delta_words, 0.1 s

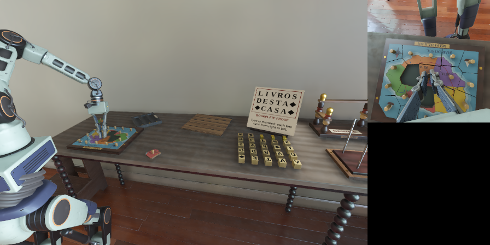R -491 442 870, 4 95 -30, -99 0 -12, 11. Base. Camera 488, -3 42 91, 100 7 0

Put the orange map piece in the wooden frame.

R down 1 open 19 B500500500
